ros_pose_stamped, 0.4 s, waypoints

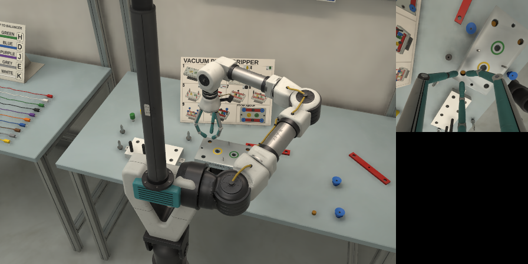R 489 -25 124, -1 0 -100, -100 2 1, 24, tips 0 -18 199, 15 9 199, -16 9 199. Base. Camera -656 -328 1246, 70 22 -68, 28 -96 -2
pose: {position: {x: 0.4886, y: -0.0245, z: 0.1240}, orientation: {x: 0.699, y: -0.716, z: -0.002, w: 0.002}}
gripper: {position: 0.0239}
thumb: {thumb_x: 0.0000, thumb_y: -0.0180, thumb_z: 0.1991}
index: {index_x: 0.0154, index_y: 0.0092, index_z: 0.1991}
middle: {middle_x: -0.0164, middle_y: 0.0095, middle_z: 0.1990}
base: {forward: 0.0000, left: 0.0000, turn_left: 0.000}

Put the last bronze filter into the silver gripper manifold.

pose: {position: {x: 0.4885, y: -0.0262, z: 0.1238}, orientation: {x: 0.699, y: -0.716, z: -0.003, w: 0.001}}
thumb: {thumb_x: 0.0000, thumb_y: -0.0181, thumb_z: 0.1990}
index: {index_x: 0.0154, index_y: 0.0091, index_z: 0.1991}
middle: {middle_x: -0.0165, middle_y: 0.0099, middle_z: 0.1990}
base: {forward: -0.0035, left: 0.0495, turn_left: -0.006}
